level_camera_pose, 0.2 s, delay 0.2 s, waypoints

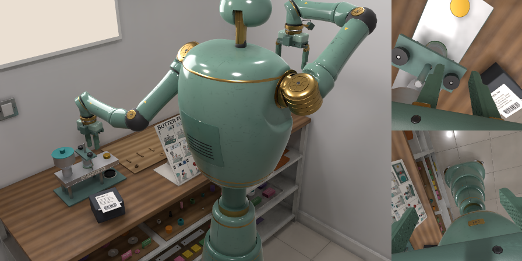R 362 531 1497, 0 100 0, 68 0 -74, 110. L -478 889 1492, 0 100 0, 86 0 -51, 34. Base. Camera 1113, -1 48 87, 100 3 0
R590633624500600500568500426110 L380722623500600500586500449034 B500500500

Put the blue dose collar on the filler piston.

L397716643500600500595500469034
